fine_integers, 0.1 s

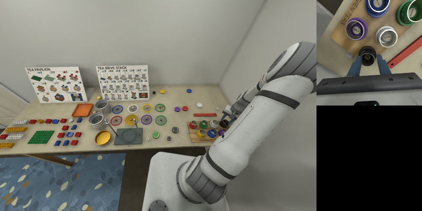R 454 -264 73, 0 0 -100, 53 85 0, 39. Base. Head 8 51. Camera 0 159 731, 62 9 -78, 14 -99 0
45418,-26446,7344,-8700,-30151,-23,3899,0,0,0,1443,8927

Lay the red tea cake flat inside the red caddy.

43517,-22253,8324,-7512,-30508,-45,4375,18,-1,0,1444,8927
